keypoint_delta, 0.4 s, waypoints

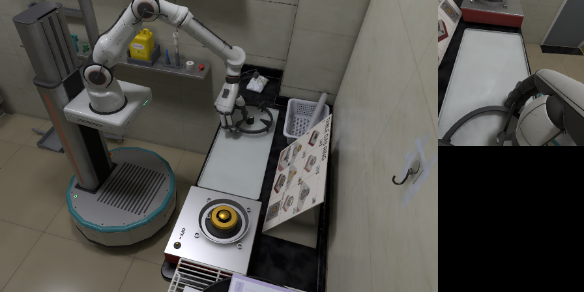R 126 1009 1137, 41 91 0, -62 28 -73, 52, tips 21 29 177, 34 101 178, 9 103 178, -14 57 94, -30 56 85. Camera 1060, 2 71 70, 100 -3 0

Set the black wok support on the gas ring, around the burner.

R499501501489505485513494512t506554480i497476493m499475490r500500496l501500496
